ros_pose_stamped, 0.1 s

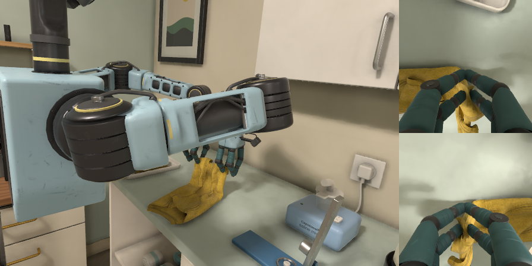R 528 -50 976, 1 0 -100, -97 -25 -1, 0, tips 18 -6 132, 19 3 132, -19 7 129, -19 -11 130. L 494 86 977, 0 1 -100, 97 25 1, 0, tips 19 4 131, 19 -5 132, -19 -5 130, -19 13 132. Base. Camera -47 -575 1288, 62 74 -25, 78 -63 8
right_pose: {position: {x: 0.5281, y: -0.0502, z: 0.9762}, orientation: {x: -0.790, y: 0.613, z: -0.005, w: 0.005}}
right_gripper: {position: 0.0000}
right_thumb: {thumb_x: 0.0182, thumb_y: -0.0058, thumb_z: 0.1315}
right_index: {index_x: 0.0186, index_y: 0.0033, index_z: 0.1319}
right_middle: {middle_x: -0.0186, middle_y: 0.0074, middle_z: 0.1288}
right_ring: {ring_x: -0.0186, ring_y: -0.0106, ring_z: 0.1298}
left_pose: {position: {x: 0.4940, y: 0.0861, z: 0.9765}, orientation: {x: 0.613, y: 0.790, z: 0.004, w: 0.000}}
left_gripper: {position: 0.0000}
left_thumb: {thumb_x: 0.0188, thumb_y: 0.0037, thumb_z: 0.1306}
left_index: {index_x: 0.0186, index_y: -0.0054, index_z: 0.1320}
left_middle: {middle_x: -0.0186, middle_y: -0.0048, middle_z: 0.1305}
left_ring: {ring_x: -0.0186, ring_y: 0.0132, ring_z: 0.1322}
base: {forward: 0.0000, left: 0.0000, turn_left: 0.000}

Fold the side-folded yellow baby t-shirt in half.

right_pose: {position: {x: 0.5041, y: -0.0567, z: 0.9857}, orientation: {x: -0.790, y: 0.613, z: -0.009, w: 0.009}}
right_thumb: {thumb_x: 0.0183, thumb_y: 0.0223, thumb_z: 0.1131}
right_index: {index_x: 0.0186, index_y: -0.0363, index_z: 0.1000}
right_middle: {middle_x: -0.0186, middle_y: -0.0246, middle_z: 0.1066}
right_ring: {ring_x: -0.0186, ring_y: 0.0247, ring_z: 0.1058}
left_pose: {position: {x: 0.4697, y: 0.0795, z: 0.9864}, orientation: {x: 0.613, y: 0.790, z: 0.012, w: 0.004}}
left_thumb: {thumb_x: 0.0187, thumb_y: -0.0223, thumb_z: 0.1133}
left_index: {index_x: 0.0186, index_y: 0.0343, index_z: 0.1001}
left_middle: {middle_x: -0.0186, middle_y: 0.0317, middle_z: 0.1015}
left_ring: {ring_x: -0.0186, ring_y: -0.0293, ring_z: 0.1023}
